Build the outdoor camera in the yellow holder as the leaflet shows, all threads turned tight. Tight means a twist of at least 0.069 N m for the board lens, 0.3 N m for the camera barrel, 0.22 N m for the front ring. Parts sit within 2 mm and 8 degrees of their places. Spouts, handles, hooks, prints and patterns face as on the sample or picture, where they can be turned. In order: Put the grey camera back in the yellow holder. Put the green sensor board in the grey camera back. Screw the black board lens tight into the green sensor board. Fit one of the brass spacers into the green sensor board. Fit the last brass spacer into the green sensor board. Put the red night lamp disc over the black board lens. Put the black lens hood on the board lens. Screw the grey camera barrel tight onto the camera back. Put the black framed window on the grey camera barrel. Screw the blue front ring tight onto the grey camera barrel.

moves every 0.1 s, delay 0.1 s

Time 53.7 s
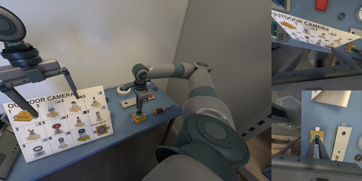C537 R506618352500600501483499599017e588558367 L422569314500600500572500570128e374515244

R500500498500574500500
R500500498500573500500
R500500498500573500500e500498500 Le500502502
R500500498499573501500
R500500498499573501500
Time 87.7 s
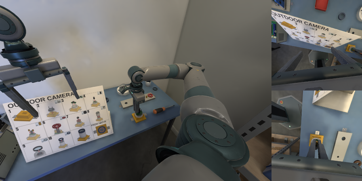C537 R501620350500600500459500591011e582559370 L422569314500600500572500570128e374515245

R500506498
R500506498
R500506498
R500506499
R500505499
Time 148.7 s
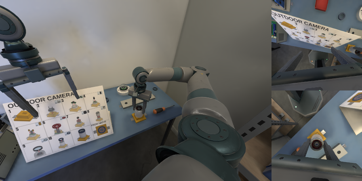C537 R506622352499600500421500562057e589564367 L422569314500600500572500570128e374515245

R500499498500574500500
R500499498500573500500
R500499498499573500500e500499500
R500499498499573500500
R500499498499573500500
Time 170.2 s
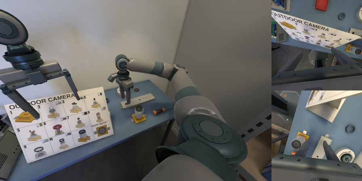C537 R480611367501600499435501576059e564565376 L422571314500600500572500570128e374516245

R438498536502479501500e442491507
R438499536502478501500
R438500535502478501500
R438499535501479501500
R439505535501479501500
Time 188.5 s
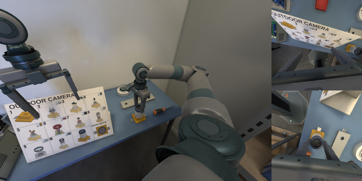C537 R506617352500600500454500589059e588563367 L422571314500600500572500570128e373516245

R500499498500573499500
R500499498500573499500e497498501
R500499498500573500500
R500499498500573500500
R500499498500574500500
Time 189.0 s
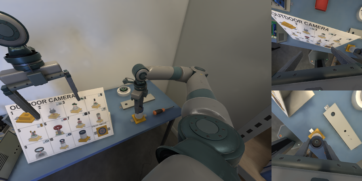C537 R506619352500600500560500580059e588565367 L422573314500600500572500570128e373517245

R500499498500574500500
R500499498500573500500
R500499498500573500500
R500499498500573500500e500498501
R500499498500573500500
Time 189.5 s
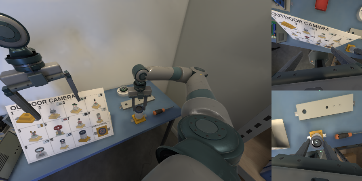C537 R506619352500600501600500501059e587565367 L422573314500600500572500570128e373517245

R500499498500570500500
R500499498500551500500
R500499498500529500510
hold
hold
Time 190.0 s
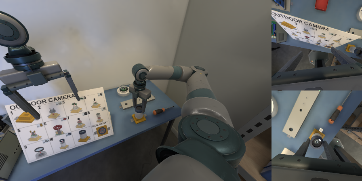C537 R506618352501600500573500432069e587564368 L422572314500600500572500570128e373516245

R500499499
R500499499500496500500
R500499499500477500500
R500499499500456500500
R500499499500439500500
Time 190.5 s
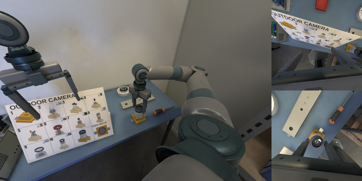C537 R506618352500600500585500447069e587564368 L422572314500600500572500570128e373516245

R500498499500431500500
R500498498500429500500
R500499498500428500500e501498500
R500499498500428500500
R500499499500428500500
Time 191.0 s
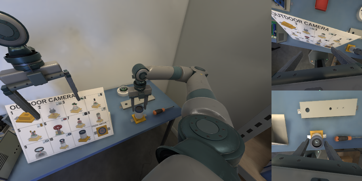C537 R506618352500600500591500541069e588564367 L422572314500600500572500570128e373517245

R500499499500428500500
R500499499500428500500
R500499499500428500500
R500499498500428500500
R500499498500428500500
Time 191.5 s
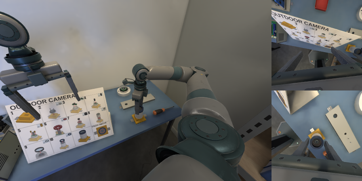C537 R506618352500600500514500599069e588565367 L422572314500600500572500570128e373517245

R500499498501427500500
R500499499501427500500
R500499499501428500500e499498501
R500498499500428500500
R500498499500428500500
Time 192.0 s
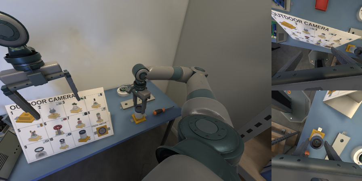C537 R506617352500600500423500564069e588564367 L422572314500600500572500570128e373516245

R500498499500428500500
R500499499500428500500
R500499498500428500500
R500499498500428500500
R500499498500428500500
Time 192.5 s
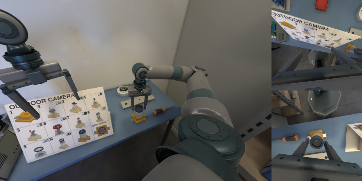C537 R506617352500600500402500479069e587564367 L422571314500600500572500570128e373516245

R500499499500428500500e499498500
R500499499500428500500
R500499499500431500500
R500500498500450500500
R500499498500472501500
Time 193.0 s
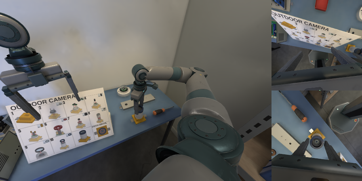C537 R506619352501600500470500404069e587566368 L422573314500600500572500570128e373517245

hold
hold
R500499499500499500500
R500499499500500500485
hold
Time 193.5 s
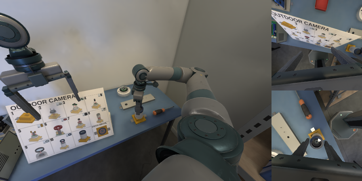C537 R506619352500600500480500402066e588566367 L422573314500600500572500570128e373517245

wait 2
R500499498501500500493
R500499498501500500504
hold
R500499499
hold
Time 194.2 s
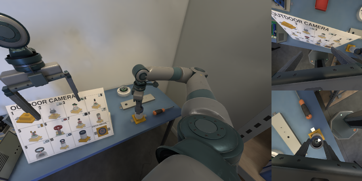C537 R506619352500600500480500402059e588566367 L422573314500600500572500570128e373517245

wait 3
R500499499500523500500
R500499499500545500500
R500499499500564500500
R500499498500570500500
R500499498500572499500
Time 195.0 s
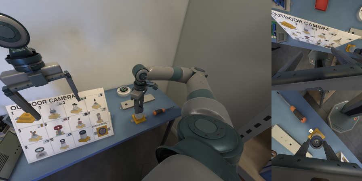C537 R506619352500600500437500423059e588566367 L422573314500600500572500570128e373517245

R500499498500573499500
R500499498500573499500
R500499498500573500500e499498500
R500499498500573500500
R500499498500574500500
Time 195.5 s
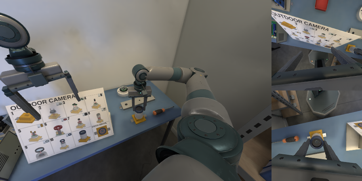C537 R506619352500600500401500513059e588566367 L422573314500600500572500570128e373517245

R500499498500574500500
R500499498500573500500
R500499499500573500500
R500499499500573500500
R500499498500573500500e499498501
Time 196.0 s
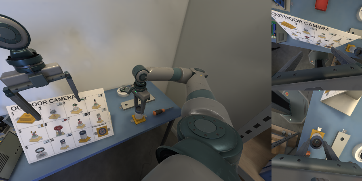C537 R506619352500600500460500592059e587566367 L422574314500600500572500570128e373517245

R500499498500573500500
R500499498500574500500
R500499499500574500500
R500499499500574500500
R500499498500573500500
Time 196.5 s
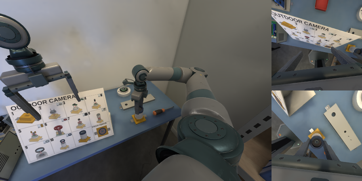C537 R506619352500600500558499582059e587566367 L422573314500600500572500570128e373517245

R500499498500573500500
R500499498500573500500
R500499498500573500500e501497501
R500499499500573500500
R500499499500573500500
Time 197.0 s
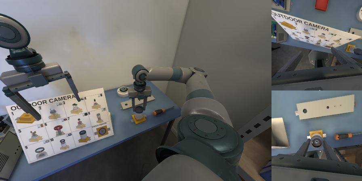C537 R506619352501600500600499503059e587565367 L422573314500600500572500570128e373517245

R500499499500570500500
R500499498501551500500
R500499498501529500510
hold
hold
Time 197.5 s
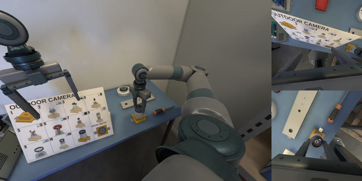C537 R506618352500600500569500427069e587564368 L422572314500600500572500570128e373516245

R500499499
R500499499500496500500
R500499499500478500500
R500499499500458500500
R500499498500442500500
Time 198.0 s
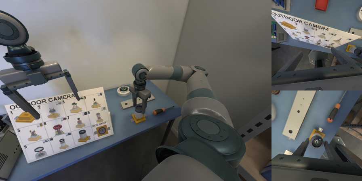C537 R506618352500600500576500435069e587564367 L422572314500600500572500570128e373516245

R500499498500434500500
R500498498500431500500
R500498499500431500500e500498500
R500499499500431500500
R500499499500431500500
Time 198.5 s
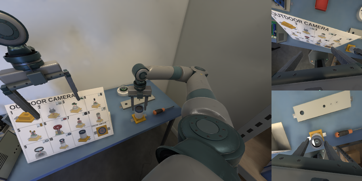C537 R506618352500600500599500511069e587564367 L422572314500600500572500570128e373516245

R500499498500431500500
R500499499500431500500
R500499499500431500500
R500499499500431500500
R500499498500430500500
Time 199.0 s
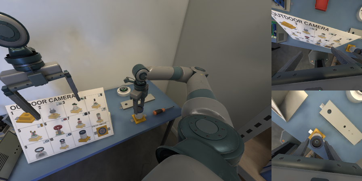C537 R506618352500600500539500592069e588565367 L422573314500600500572500570128e373517245

R500499498500430500500
R500499498501431500500e499499501
R500499499501431500500
R500498499501431500500
R500498499500431500500
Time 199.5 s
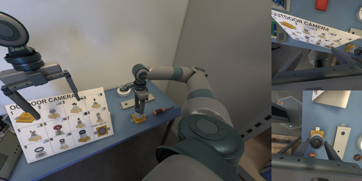C537 R506618352500600500446500584069e587564367 L422572314500600500572500570128e373516245

R500499499500431500500
R500499499500431500500
R500499499500431500500
R500499498500431500500e499499500
R500499498500430500500
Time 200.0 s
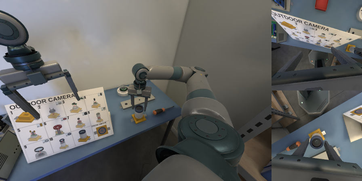C537 R506618352500600500401500512069e587565367 L422572314500600500572500570128e373516245

R500499498500430500500
R500499498500431500500
R500499499500431500500
R500499499500431500500
R500499499500434500500
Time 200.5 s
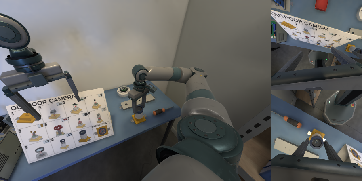C537 R506619352500600500441500419069e587566367 L422573314500600500572500570128e373517245

R500499498500452500500
hold
hold
hold
hold
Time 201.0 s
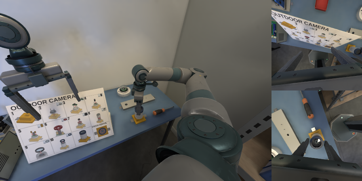C537 R506619352501600500489500401069e587567367 L422573314500600500572500570128e373517245

R500499499500500500485
hold
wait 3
R500499499500500500493
R500499499500500500504
hold
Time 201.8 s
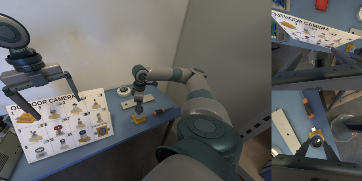C537 R506619352501600500489500401059e587567367 L422573314500600500572500570128e373517245

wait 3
R500499498501522500500
R500499498501544500500
R500499498501562500500e501497501
R500499499500569500500
R500499499500571500500
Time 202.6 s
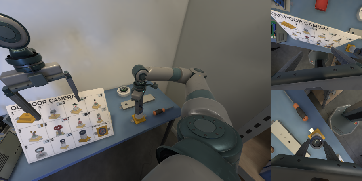C537 R506619352500600500446500416059e587566367 L422573314500600500572500570128e373517245

R500499499501572500500
R500499498501572500500
R500499498501572500500
R500499499500572500500
R500499499500572500500
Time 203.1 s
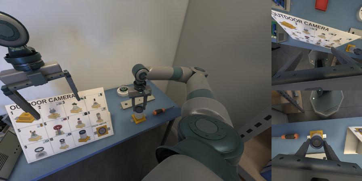C537 R506618352500600500400500491059e587565367 L422572314500600500572500570128e373517245

R500499499500572500500
R500499498501572500500e499498501
R500499498500572499500
R500499498500572500500
R500499499500572500500
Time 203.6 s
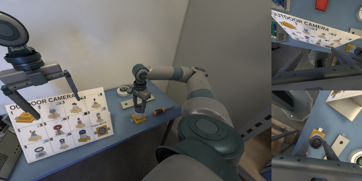C537 R506618352500600500439500579059e588564367 L422572314500600500572500570128e373516245

R501499498500572500500
R500499498500572500500
R500499498500572500500
R500499498500572500500
R500499499500572500500e499497500
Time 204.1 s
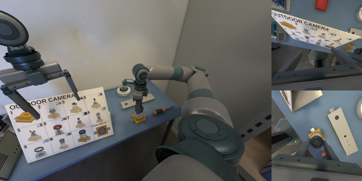C537 R506618352500600501544500590059e588565367 L422572314500600500572500570128e373516245

R500499499499572500500
R500499499499568500500
R500499498500549500500
R500499498500528500510
hold
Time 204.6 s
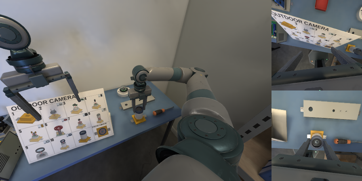C537 R506620352500600500597500523059e588566367 L422574314500600500572500570128e373517245

hold
hold
R500499499500496500500
R500499499500477500500
R500499499500456500500
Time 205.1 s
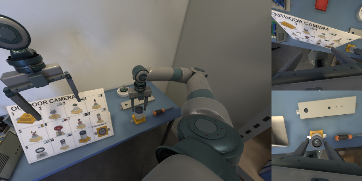C537 R506620352500600500598500518069e588566367 L422574314500600500572500570128e373517245

R500499499500440500500
R500499498500436500500
R500499498500452500500
R500498498500472500500
hold
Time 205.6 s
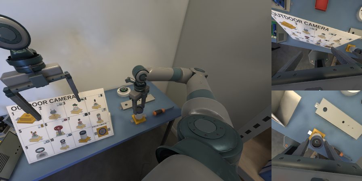C537 R506620352500600500563500577069e588566367 L422574314500600500572500570128e373517245

hold
R500499499
R500499499501500500485
hold
hold
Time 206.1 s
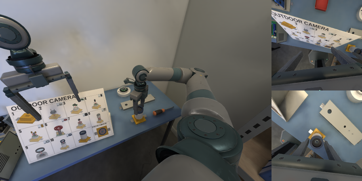C537 R506620352500600500555500583069e588566367 L422574314500600500572500570128e373517245

hold
hold
R500499499500500500494
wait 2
R500499499500509500492
R500499499500518500500
R500499499500529500500
R500499499500536500500
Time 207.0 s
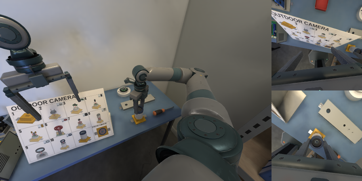C537 R506620352500600500562500579058e588566367 L422574314500600500572500570128e373517245

R500499499500536500500
R500499498500532500500
R500499498501527500500
R500499498501523500500
R500499499500520500500e499497501
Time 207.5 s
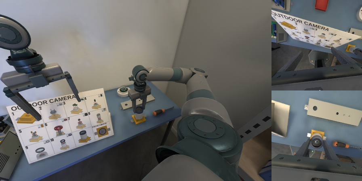C537 R506620352500600500590500543058e588567367 L422574314500600500572500570128e373517245

R500499499500518500500
R500499499500518500500
R500499499500518500500
R500499499500518500500
R500499499500518500500
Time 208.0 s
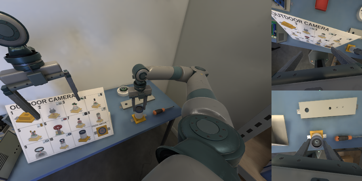C537 R506618352500600500599500515058e588564367 L422572314500600500572500570128e373517245

R500499499500518500500
R500499499500518500500
R500499498501520500500
R500499498501522500500
R500499498500525500500
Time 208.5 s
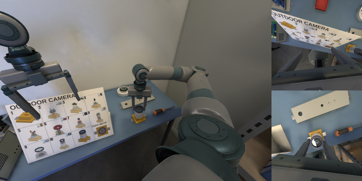C537 R506618352500600500599500489058e588564367 L422572314500600500572500570128e373517245

R500499499500527500500
R500499499500529500500
R500499499500530500500
R500499499500530500500
R500499499500530500500
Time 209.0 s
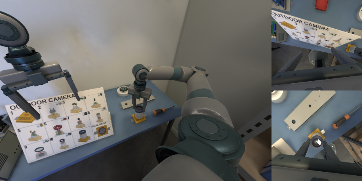C537 R506618352500600500588500452058e588564367 L422572314500600500572500570128e373517245

R500499499500530500500
R500499498500529500500
R500499498500522500500
hold
hold
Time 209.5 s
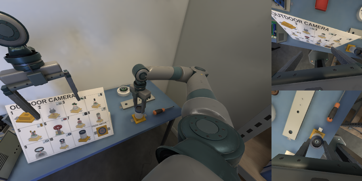C537 R506618352500600500566500424058e588564367 L422572314500600500572500570128e373517245

R500499499500499500500
hold
hold
hold
hold
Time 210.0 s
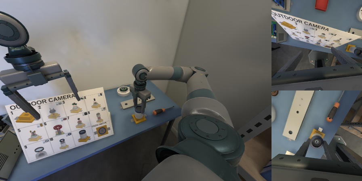C537 R506618352500600500567500426058e588564367 L422572314500600500572500570128e373517245

R500499498500502500514
hold
hold
hold
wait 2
R500492499
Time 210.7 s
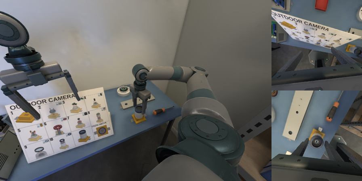C537 R506618352500600500566500425072e588565367 L422572314500600500572500570128e373517245

R500484499500500500528
R500470499
R500459499
R500454498
R500456498
